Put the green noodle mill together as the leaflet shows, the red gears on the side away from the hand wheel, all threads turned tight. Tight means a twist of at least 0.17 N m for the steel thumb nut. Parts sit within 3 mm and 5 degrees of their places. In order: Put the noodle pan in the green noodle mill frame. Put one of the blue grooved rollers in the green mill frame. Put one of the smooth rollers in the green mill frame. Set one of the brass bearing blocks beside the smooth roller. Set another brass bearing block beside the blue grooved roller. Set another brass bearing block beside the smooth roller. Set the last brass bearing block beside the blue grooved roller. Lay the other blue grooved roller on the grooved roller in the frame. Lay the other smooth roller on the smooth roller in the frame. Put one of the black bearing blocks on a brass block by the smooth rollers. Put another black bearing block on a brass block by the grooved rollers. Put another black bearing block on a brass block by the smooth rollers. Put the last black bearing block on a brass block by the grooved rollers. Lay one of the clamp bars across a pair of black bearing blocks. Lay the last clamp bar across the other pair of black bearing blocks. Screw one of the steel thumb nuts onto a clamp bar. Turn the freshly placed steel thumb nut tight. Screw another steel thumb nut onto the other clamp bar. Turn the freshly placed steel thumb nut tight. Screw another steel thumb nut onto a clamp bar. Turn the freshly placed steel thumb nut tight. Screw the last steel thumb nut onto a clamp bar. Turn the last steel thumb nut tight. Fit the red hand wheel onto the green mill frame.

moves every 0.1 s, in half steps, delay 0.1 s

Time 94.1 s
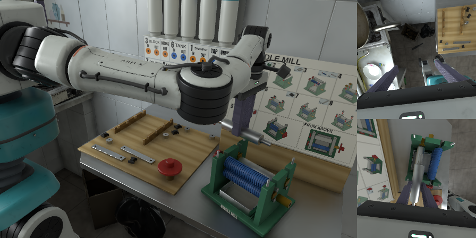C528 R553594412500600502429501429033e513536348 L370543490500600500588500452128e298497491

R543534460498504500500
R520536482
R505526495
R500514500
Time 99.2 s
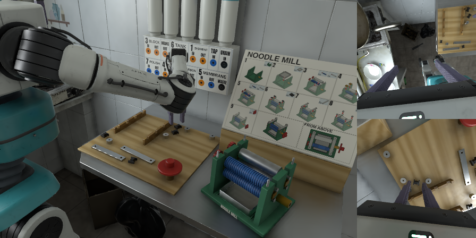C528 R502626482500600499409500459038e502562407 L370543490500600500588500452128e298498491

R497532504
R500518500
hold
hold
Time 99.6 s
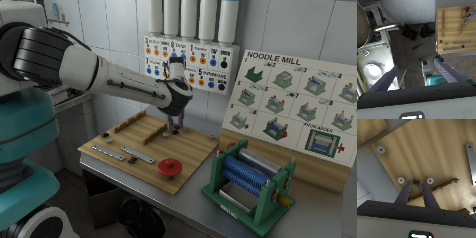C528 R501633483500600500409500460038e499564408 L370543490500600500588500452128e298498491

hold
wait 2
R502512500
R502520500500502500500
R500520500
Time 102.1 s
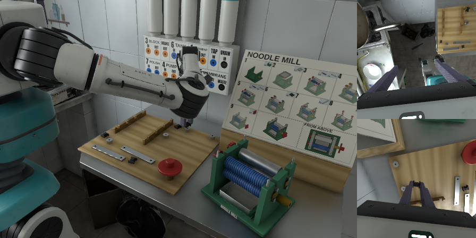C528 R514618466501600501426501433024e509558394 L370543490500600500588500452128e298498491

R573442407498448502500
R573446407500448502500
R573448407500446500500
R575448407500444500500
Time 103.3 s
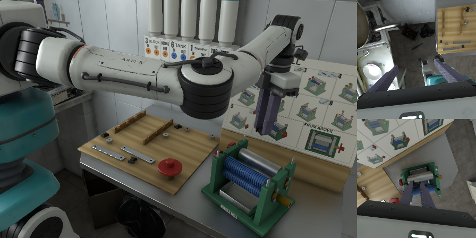C528 R565587402499600501542501409024e514535350 L370543490500600500588500452128e298498491

R559536425498456498500
R542554446498468498500
R525556470498480498500
R510546490
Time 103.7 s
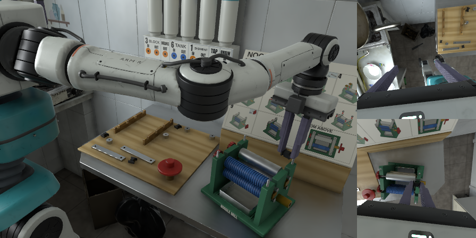C528 R577597387500600500568500427024e513535348 L370543490500600500588500452128e298498491

R502530498500498500500
R500516500
R500508500
hold
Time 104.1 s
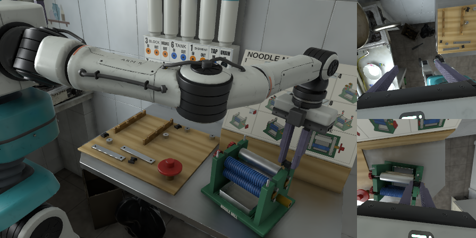C528 R577601386500600500569500427024e513536348 L370543490500600500588500452128e298498491

hold
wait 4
R500508500
R500516500
R500522500
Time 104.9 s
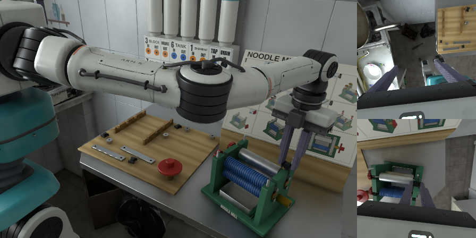C528 R577603386500600500568500427024e513536348 L370543490500600500588500452128e298498491

R500522500
R500514500500502498500
hold
R500500500500500500500
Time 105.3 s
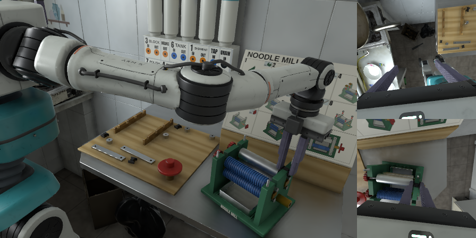C528 R577606386500600500568500427024e513536347 L370543490500600500588500452128e298498491

hold
hold
R500498500500500500510
R500498500500500500509
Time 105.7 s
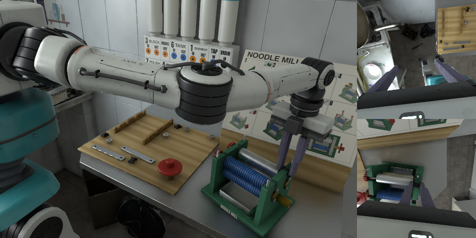C528 R577606386500600500568500427024e513536347 L370543490500600500588500452128e298498491

hold
hold
hold
hold
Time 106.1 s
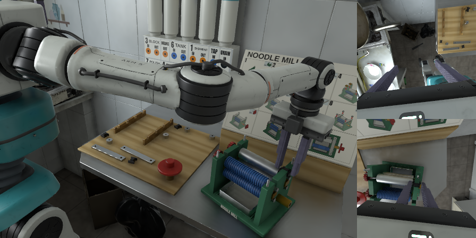C528 R577606386500600500568500427033e513536347 L370543490500600500588500452128e298498491

hold
hold
hold
R500488500
R495472503
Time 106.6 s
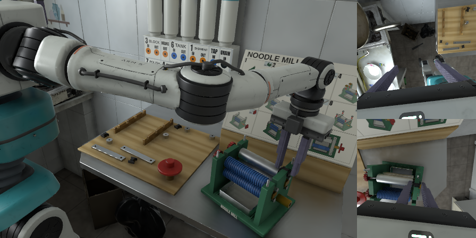C528 R577606386500600500568500427033e513536347 L370543490500600500588500452128e298498491

R479462514500506500500
R455460527500514500500
R429466546500522500500
R408476560500528500500
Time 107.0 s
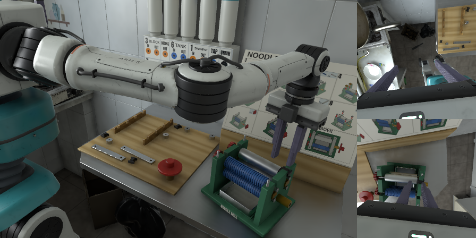C528 R572599390500600500564500423033e512534344 L370543490500600500588500452128e298498491

R396486566500530502500
R392494567500532502500
R392502565500532502500
R391506563502532502500
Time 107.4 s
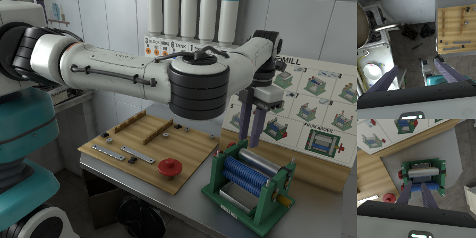C528 R550595404501600500545499411033e511531340 L370543490500600500588500452128e298498491

R387512560502532502500
R384520555500532502500
R383526549500532502500
R385530543502532502500e511518533
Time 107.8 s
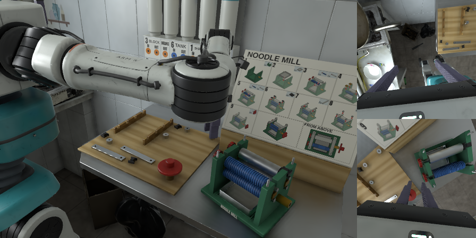C528 R525598417501600500522499402033e512533343 L370543490500600500588500452128e298498491

R384534537502532500500e510522539
R385538533500530500500
R384544529500530502500
R386548527502530502500
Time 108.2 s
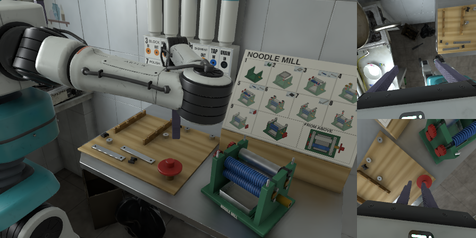C528 R499605425501600500499500400033e514540352 L370543490500600500588500452128e298497491

R389556524502530502500
R397564521500528502500
R414568519500524500500
R434568515500518500500
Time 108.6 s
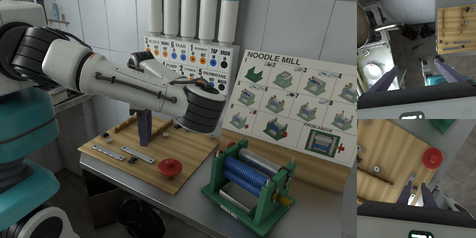C528 R475618431500600500477500403033e514554367 L370543490500600500588500452128e298498491

R460558508502510500500
R483544505502504500500
R496528501
R500516500
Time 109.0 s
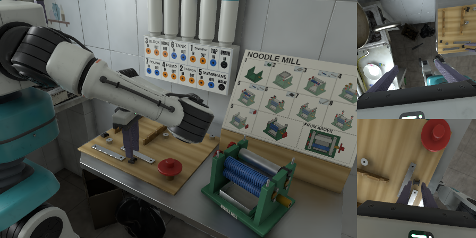C528 R464631433501600500468500405033e510564373 L370543490500600500588500452128e298498491

hold
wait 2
R500500500
hold
hold
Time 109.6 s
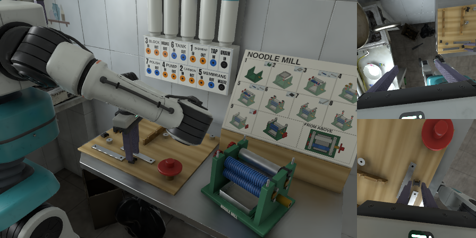C528 R465633433500600500468500405033e510564373 L370543490500600500588500452128e298498491

R498510500
R498520500500498502500
R498518500
R500512500
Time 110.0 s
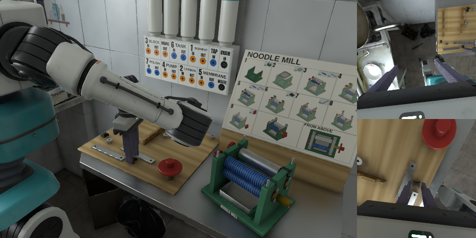C528 R464636433500600500469500405033e509565373 L370543490500600500588500452128e298498491

R500506500
hold
hold
R500500500500500500467
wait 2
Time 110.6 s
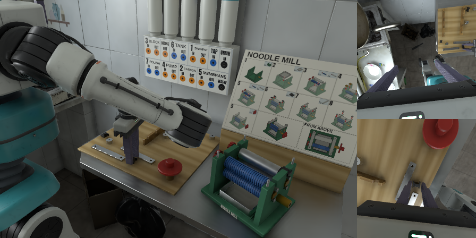C528 R464637433500600500469500405033e509565372 L370543490500600500588500452128e298498491

hold
hold
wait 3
R500486500
R502468500
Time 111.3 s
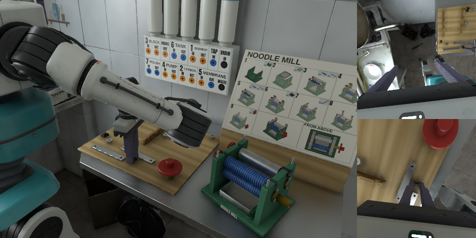C528 R464637433500600500469500405024e509565372 L370543490500600500588500452128e298498491

R513444497500496500500
R529422490500492500500
R553412481498486500500
R575412475498480500500
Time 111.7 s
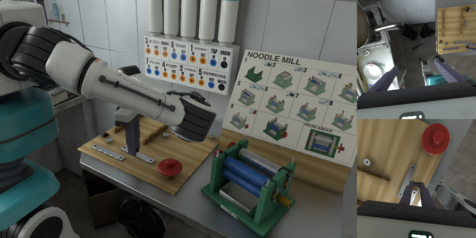C528 R469622431500600500473500404024e513556368 L370543490500600500588500452128e298498491

R590420470500474500500
R597432465500472500500
R604442463498472500500
R608448462498470500500
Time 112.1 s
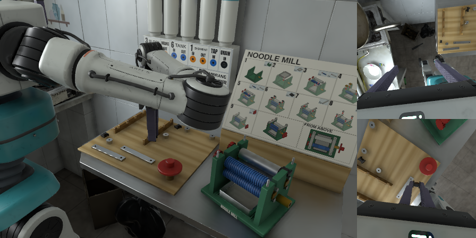C528 R487607425500600500490500401024e514543355 L370543490500600500588500452128e298498491

R608452455500468500500
R608456451500468500500
R607464447500468500500
R607470441500466498500
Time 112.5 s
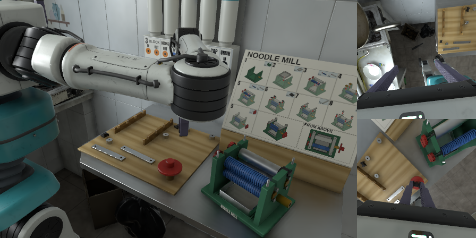C528 R514594414499600500516500401024e509529338 L370543490500600500588500452128e298498491

R604474434500466498500
R601480429498466498500e482480470
R600488425498466498500
R598494421500466498500
